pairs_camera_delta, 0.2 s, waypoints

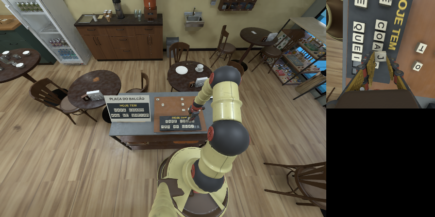R 272 93 1087, -1 50 86, -25 -84 49, 30. Base. Head -2 59. Camera 1070, 0 -51 -86

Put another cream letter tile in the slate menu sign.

position x=+54 y=+60 z=-25 rotation rx=-0.4 ry=+6.4 rz=+10.2 grip=-3 | base forward=+0 left=-1 turn_left=+0.0 | head pan=-0.1 tilt=+0.0
